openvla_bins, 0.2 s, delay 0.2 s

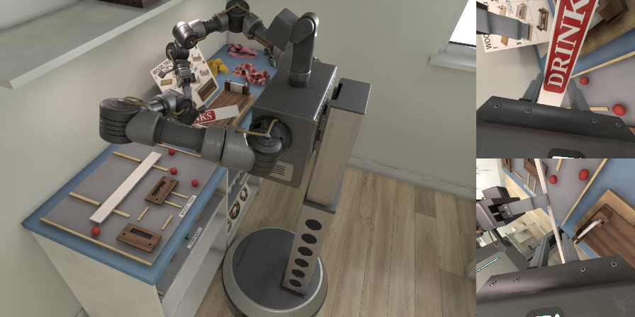R -200 -233 1314, 22 97 8, -31 0 95, 26. L -245 -147 1291, -31 0 95, 22 97 7, 47. Base. Camera 948, 3 -74 -67

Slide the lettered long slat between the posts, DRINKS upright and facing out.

131 137 129 128 127 129 60 128 128 128 128 128 128 86 128 128 128
